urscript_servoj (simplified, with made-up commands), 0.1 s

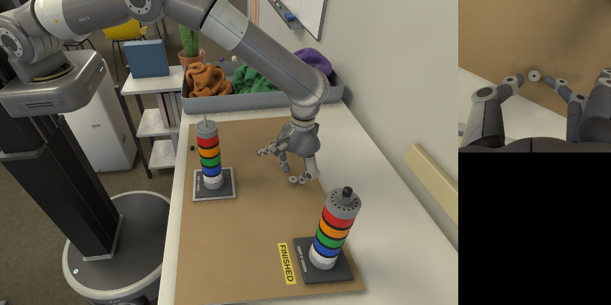R joints 21 70 2 56 -20 64 -154, 738 -244 54, 0 -1 -100, -47 88 0, 39, tips 0 -33 176, 30 123 159, 0 30 178, -30 125 156. Torso joints 844. Base. Camera 520 -766 626, 4 75 -67, 99 -10 -5
servoj([0.3630, 1.2170, 0.0395, 0.9728, -0.3538, 1.1140, -2.6857])
rq_move(189)
set_thumb([0.000, -0.033, 0.176])
set_index([0.030, 0.123, 0.159])
set_middle([0.000, 0.030, 0.178])
set_ring([-0.030, 0.125, 0.156])
set_torso([0.844])
set_base([0.000, 0.000, 0.0000])

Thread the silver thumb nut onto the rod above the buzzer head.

servoj([0.3656, 1.2446, 0.0420, 0.9578, -0.3515, 1.0972, -2.6805])
rq_move(200)
set_thumb([0.000, -0.030, 0.175])
set_index([0.030, 0.124, 0.158])
set_middle([0.000, 0.026, 0.177])
set_ring([-0.030, 0.124, 0.157])
set_base([0.000, 0.000, -0.0001])
